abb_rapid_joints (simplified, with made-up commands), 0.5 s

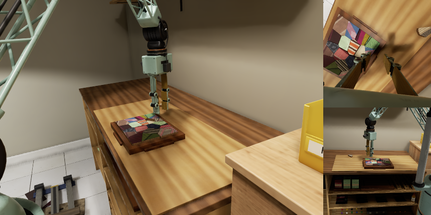R joints -41 39 100 0 42 -77, 619 510 882, -1 -1 -100, 89 46 -2, 53. Torso joints 35. Base. Camera 234 -412 1230, 37 87 -33, 91 -41 -7
MoveAbsJ [-40.9,38.5,100.1,-0.1,42.3,-76.7], v10, fine, tool0;
g_MoveTo 52.6;
Set_torso [35.2];
Set_base [0.0,0.0,0.0];

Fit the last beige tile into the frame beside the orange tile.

MoveAbsJ [-43.8,46.7,81.8,0.1,51.4,-32.5], v300, fine, tool0;
